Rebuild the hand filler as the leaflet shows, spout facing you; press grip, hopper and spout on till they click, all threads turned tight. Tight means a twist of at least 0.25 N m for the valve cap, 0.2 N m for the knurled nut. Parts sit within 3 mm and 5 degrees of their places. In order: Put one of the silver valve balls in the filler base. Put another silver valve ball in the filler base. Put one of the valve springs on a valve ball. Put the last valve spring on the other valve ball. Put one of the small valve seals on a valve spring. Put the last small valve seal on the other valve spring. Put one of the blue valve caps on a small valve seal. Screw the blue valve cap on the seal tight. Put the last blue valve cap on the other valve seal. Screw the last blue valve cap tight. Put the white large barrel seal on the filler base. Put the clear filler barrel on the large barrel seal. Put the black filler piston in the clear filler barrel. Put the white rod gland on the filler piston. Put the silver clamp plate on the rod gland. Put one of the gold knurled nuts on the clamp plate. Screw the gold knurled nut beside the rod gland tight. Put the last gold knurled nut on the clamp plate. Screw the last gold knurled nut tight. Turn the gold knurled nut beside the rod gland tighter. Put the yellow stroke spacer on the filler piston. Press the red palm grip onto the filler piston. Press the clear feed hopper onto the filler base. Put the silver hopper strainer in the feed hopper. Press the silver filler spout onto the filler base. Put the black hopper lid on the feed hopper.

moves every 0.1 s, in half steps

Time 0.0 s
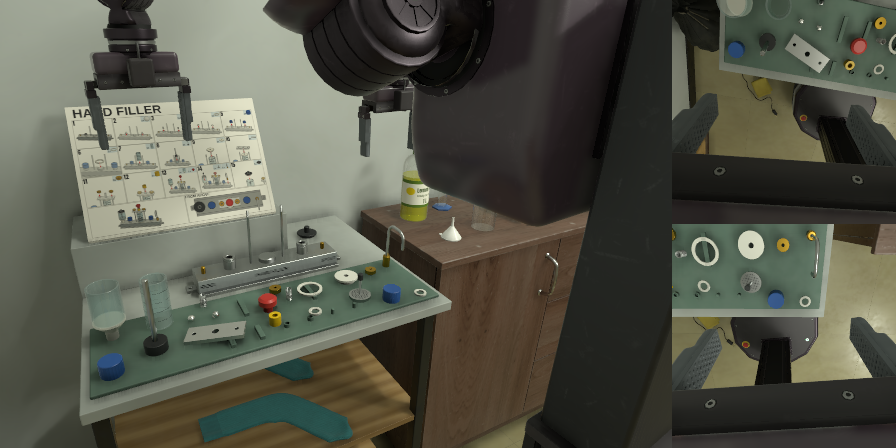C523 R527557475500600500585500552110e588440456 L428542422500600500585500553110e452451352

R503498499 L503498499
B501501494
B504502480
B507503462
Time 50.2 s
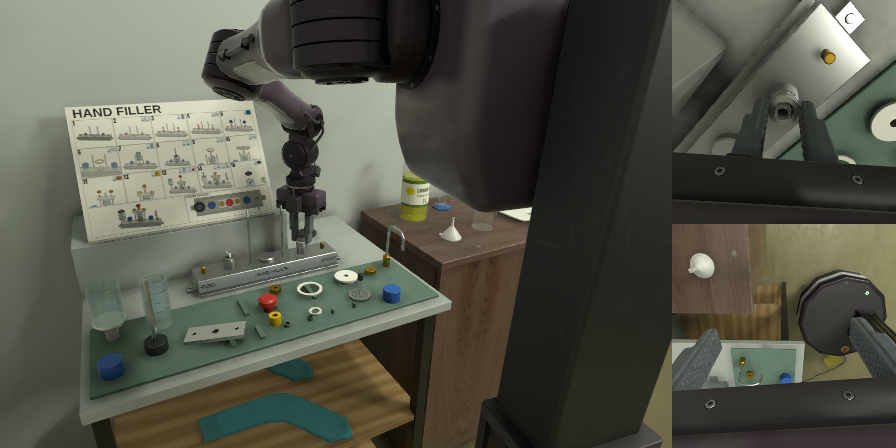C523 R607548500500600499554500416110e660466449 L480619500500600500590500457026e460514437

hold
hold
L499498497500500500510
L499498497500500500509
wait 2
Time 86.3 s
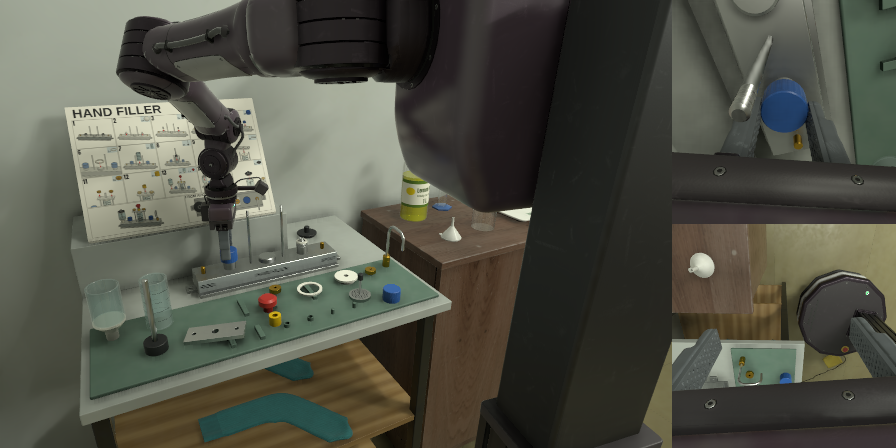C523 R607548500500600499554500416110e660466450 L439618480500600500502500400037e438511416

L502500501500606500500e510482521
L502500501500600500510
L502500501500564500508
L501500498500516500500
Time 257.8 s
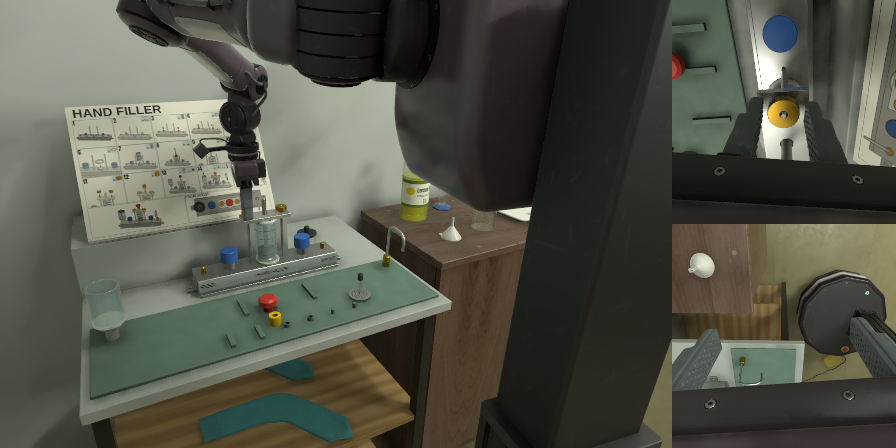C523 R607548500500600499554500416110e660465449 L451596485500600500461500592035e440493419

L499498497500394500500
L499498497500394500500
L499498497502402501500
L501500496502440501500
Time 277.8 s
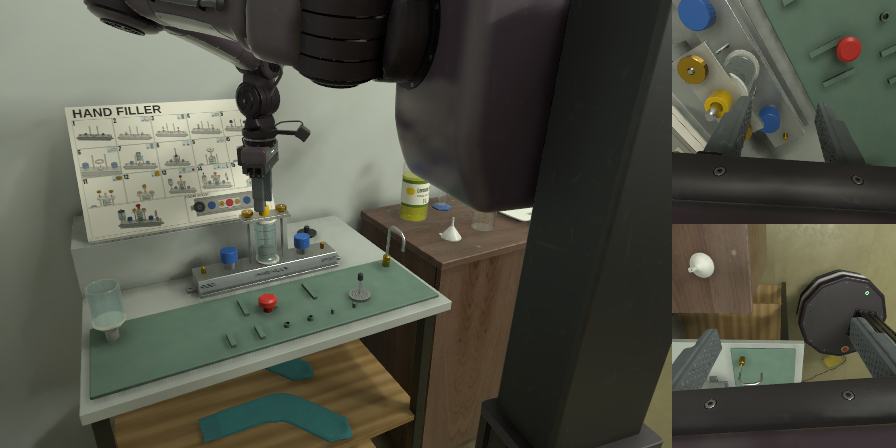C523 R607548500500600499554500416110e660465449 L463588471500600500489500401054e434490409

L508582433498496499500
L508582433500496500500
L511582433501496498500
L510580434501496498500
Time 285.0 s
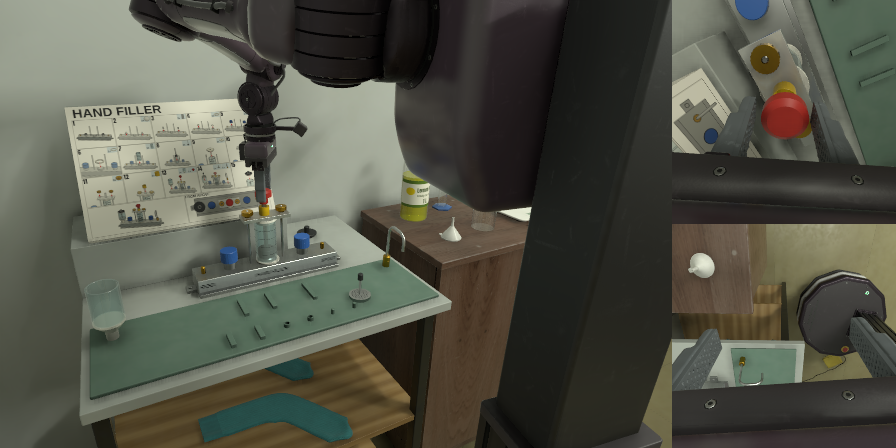C523 R607548500500600499554500416110e660465449 L460587490500600500494500400048e443491422

hold
hold
hold
L499478497500500500524
L497458493
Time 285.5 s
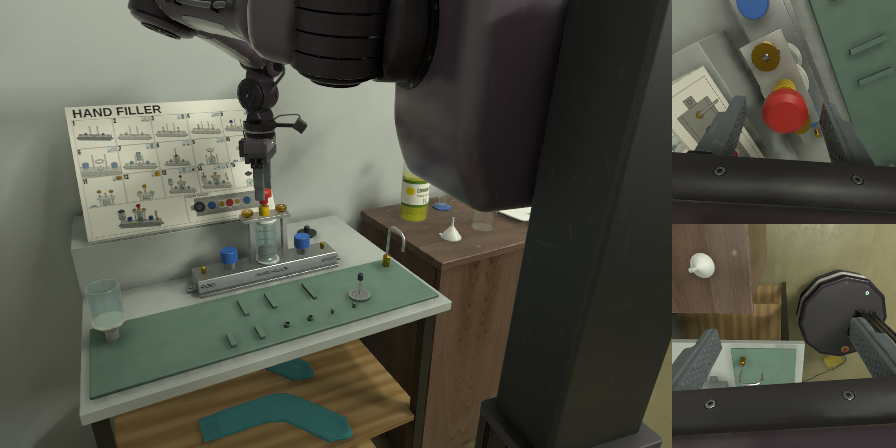C523 R607548500500600499554500416110e660465449 L460584490500600500494500400070e443491422

L483446479
L466444461
L448468444e469480446
L433498432
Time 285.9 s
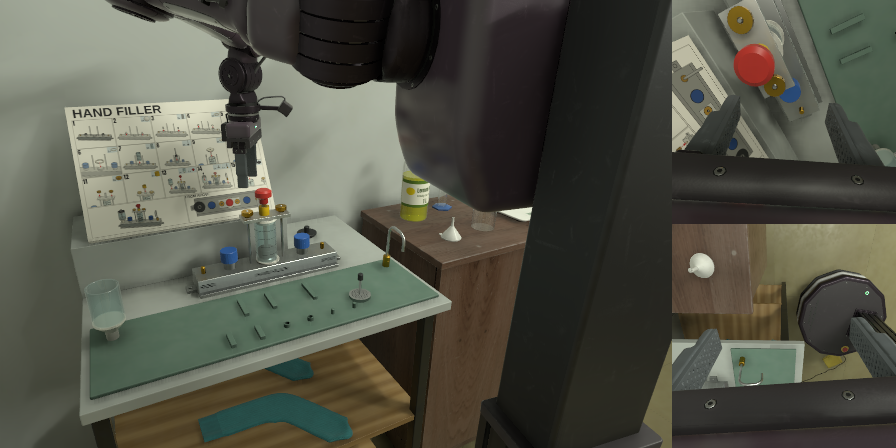C523 R607548500500600499554500416110e660465449 L451576481500600500494500400072e437486413

L429518427
L430526428
L434528430
L434528430
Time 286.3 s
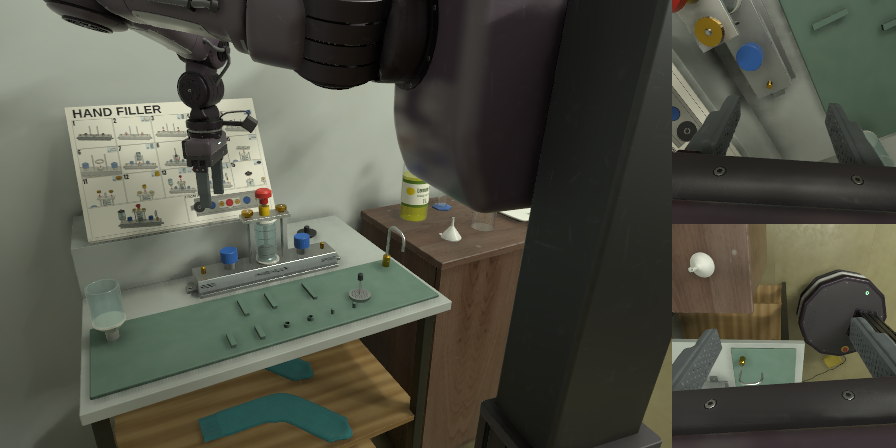C523 R607548500500600499554500416110e660465449 L436581465500600500494500400072e429489397

L434528430
L434528430
L434528430e490514443
L434528430e494514448
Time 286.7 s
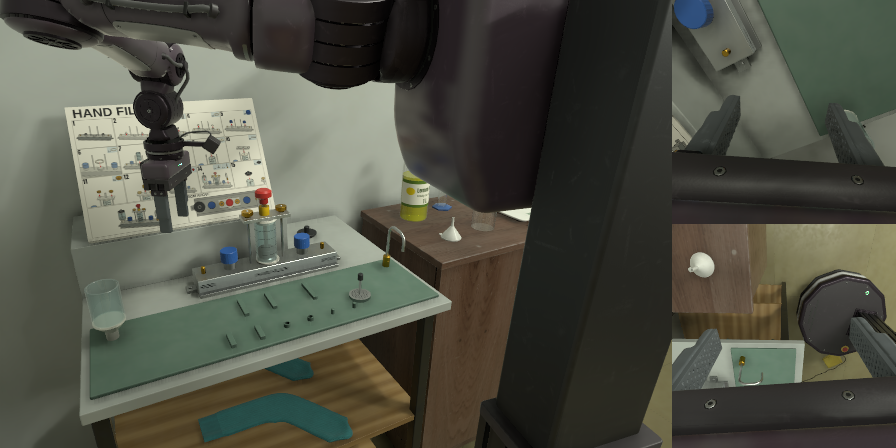C523 R607548500500600499554500416110e660465449 L421588450500600500494500400072e426493382

L434528430e495518449
L434528430e497524450
L434528430
L435528431
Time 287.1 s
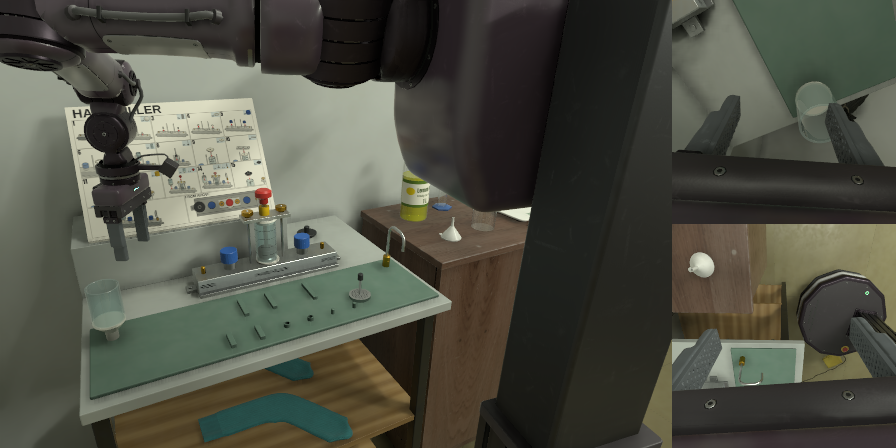C523 R607548500500600499554500416110e660465449 L406595434500600500494500400072e425498370

L441526440
L452526449
L470524466
L487520484
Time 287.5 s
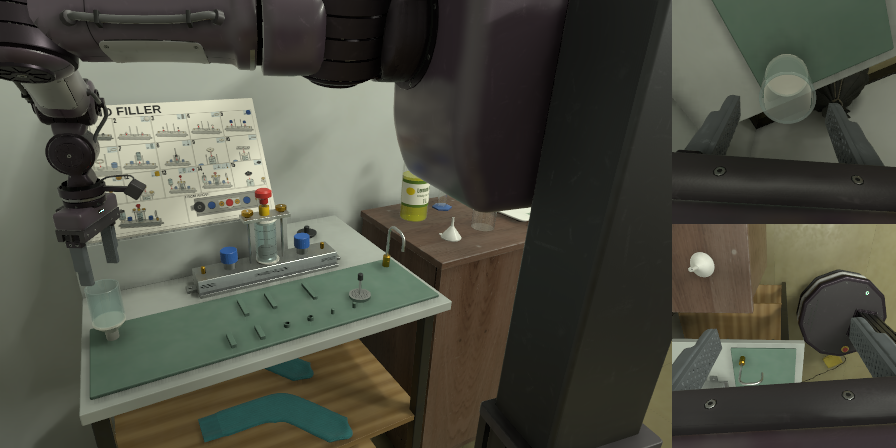C523 R607548500500600499554500416110e660465450 L396601425500600500494500400072e426500364

L497512493
hold
hold
hold
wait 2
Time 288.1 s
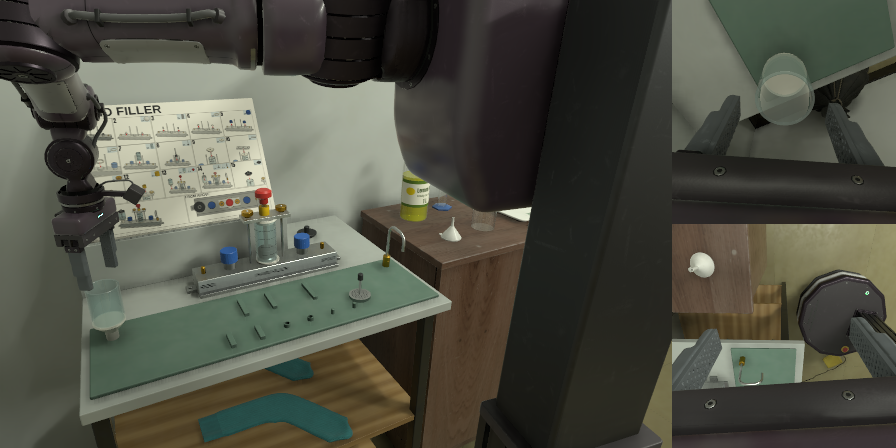C523 R607548500500600499554500416110e660465450 L396602425500600500494500400072e426501365

L504498501
hold
hold
hold
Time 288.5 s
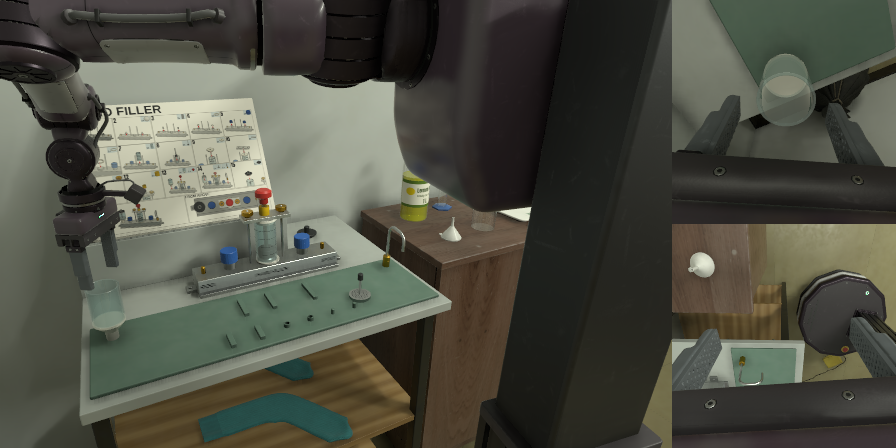C523 R607548500500600499554500416110e660465450 L396602425500600500494500400072e426501365

L502510497
L501524496
L502536497e498510518
Re498502503 L503542499e498514521
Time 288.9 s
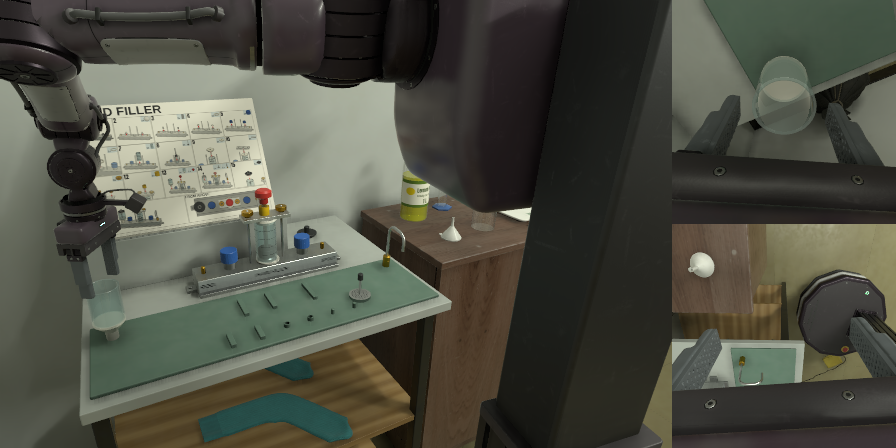C523 R607548500500600499554500416110e660465449 L396607425500600500494500400072e426502367

L501536498
L502524497
L503510499
hold
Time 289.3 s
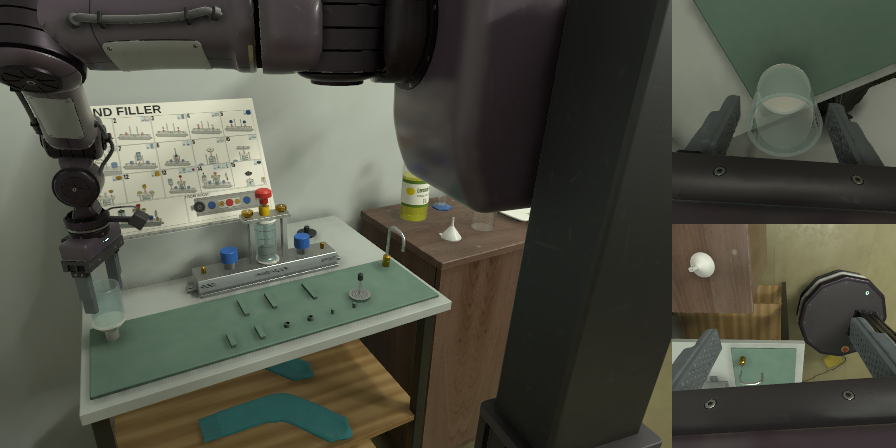C523 R607548500500600499554500416110e660465450 L396613425500600500494500400072e425503369

hold
L501498498500500500460
L501498498500500500460
L503498499500500500460
hold
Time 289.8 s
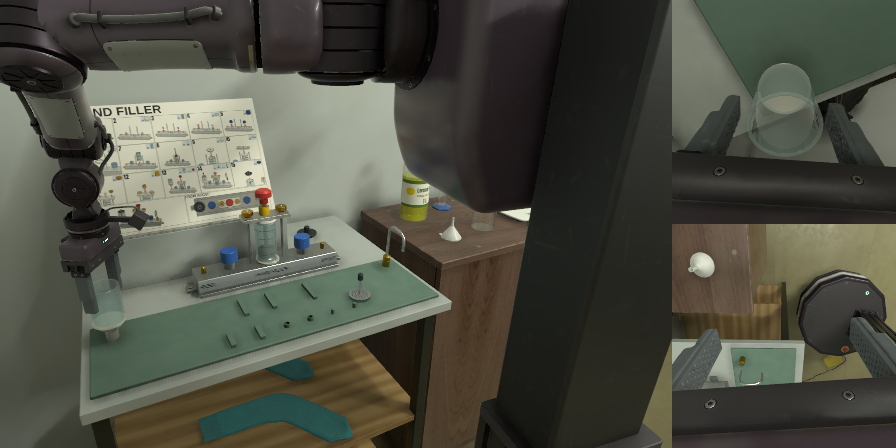C523 R607548500500600499554500416110e660465450 L396613425500600500494500400072e425503369

hold
L502498497500500500460
L502498497500500500490
L502498497500500500490
L501498498500500500490
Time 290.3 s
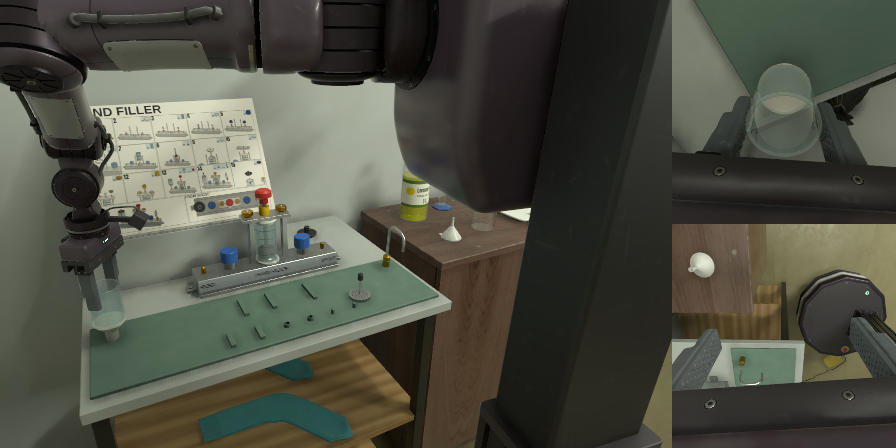C523 R607548500500600499554500416110e660465450 L396613425500600500494500400055e425503369

hold
hold
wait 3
L504478498
L506458502
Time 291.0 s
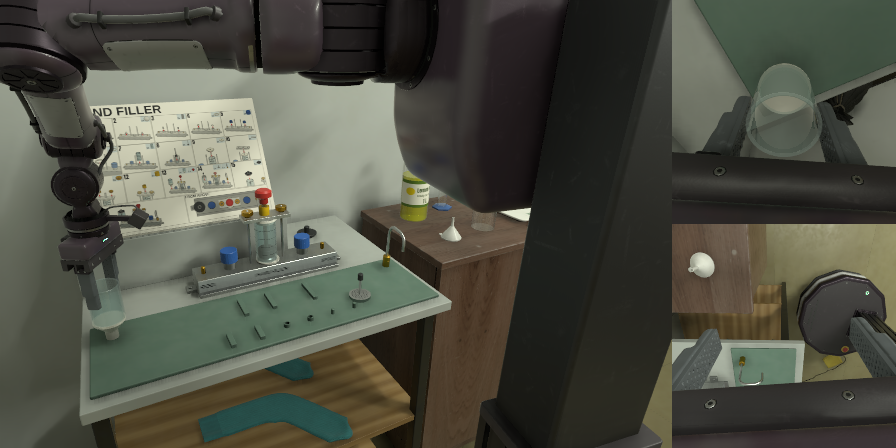C523 R607548500500600499554499416110e660465450 L396612425500600500494500400055e425503368

L516446520
L528442540
L541456561
L550474576
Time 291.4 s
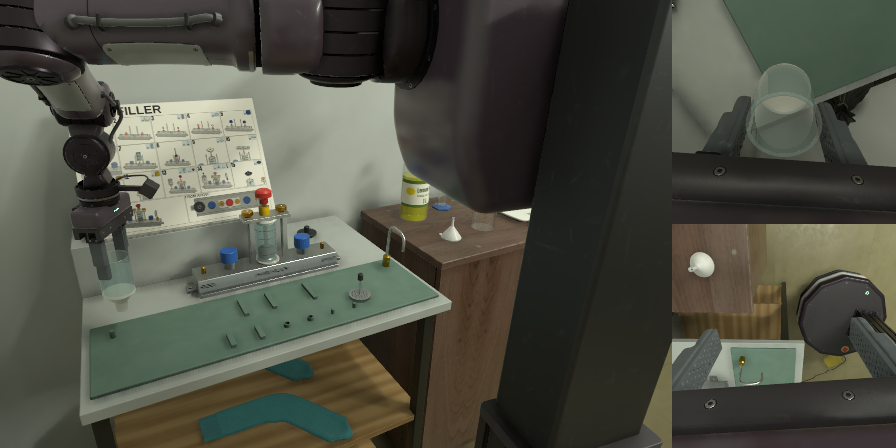C523 R607548500500600499554500416110e660465450 L401601433500600500494500400055e425501370

L556484582
L555486580
L554484579e505488573
L554482579
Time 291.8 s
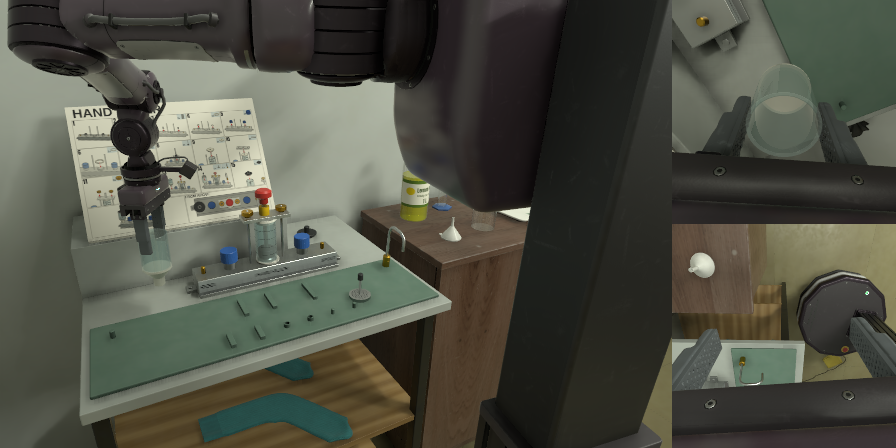C523 R607548500500600499554499416110e660465450 L413598451501600500494500400055e426500384

L553482580
L552488577
L547496570
L539506557
